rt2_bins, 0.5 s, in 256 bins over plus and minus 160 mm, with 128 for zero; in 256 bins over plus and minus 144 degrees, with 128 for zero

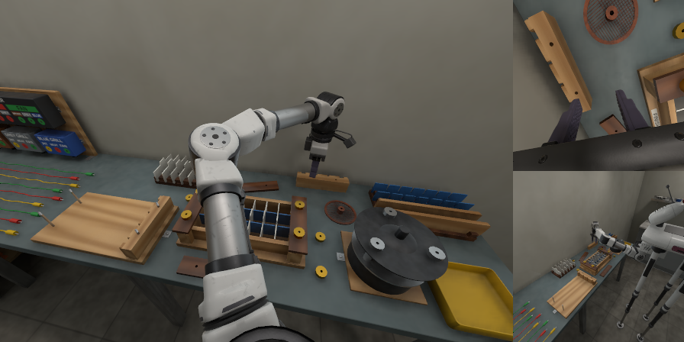R 820 -80 986, -1 0 -100, -99 14 1, 50. Base. Camera 254 16 1409, 77 15 -63, 19 -98 0

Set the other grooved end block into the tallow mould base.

0 147 93 127 128 128 134 138 128 128 128
